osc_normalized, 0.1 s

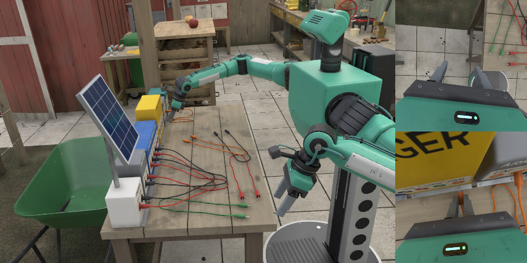R 662 -505 907, 42 -6 -91, -13 -99 0, 13. L 397 448 1034, 41 -10 -91, -25 -97 0, 66. Base. Camera 661 1137 1610, -8 -90 -44, -99 12 -8

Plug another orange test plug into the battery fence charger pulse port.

[0.025, -0.002, 0.000, 0.000, 0.000, 0.000, 1.00, 0.000, 0.000, 0.000, 0.000, 0.000, 0.000, -0.20, 0.000, 0.000, 0.000]
